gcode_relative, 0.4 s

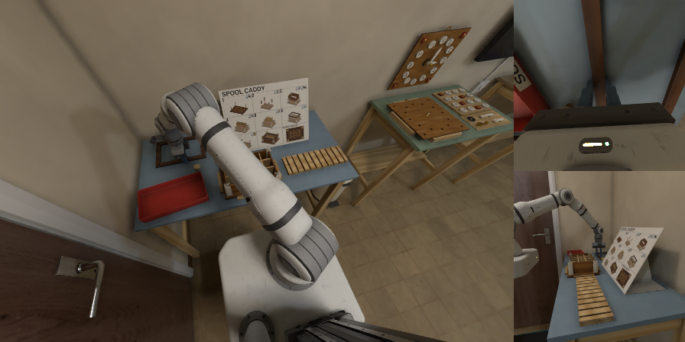R 632 326 14, 0 0 -100, 100 0 0, 21. Base. Camera -7 132 738, 54 -15 -83, -26 -97 0

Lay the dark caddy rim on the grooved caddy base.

G91 G1 X-0.2 Y-0.2 Z46.1 A0.0 B0.0 C0.0 S0.5
